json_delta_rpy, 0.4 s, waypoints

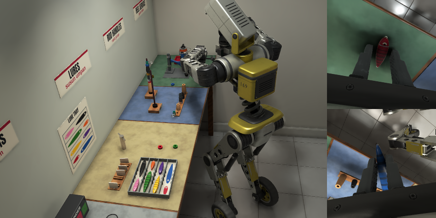R 221 -41 232, 0 0 -100, -100 -1 0, 16. L 510 -84 20, -1 0 -100, -84 53 0, 30. Base. Camera -1052 1067 1033, 74 -39 -54, -52 -85 -10

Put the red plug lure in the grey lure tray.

{"right": {"position": {"x": -0.1, "y": 0.1, "z": 0.1}, "grip": 0.09}, "left": {"position": {"x": 0.0, "y": 0.0, "z": -4.0}}, "base": {"forward": 0.1, "left": 0.1, "turn_left": 0.0}}
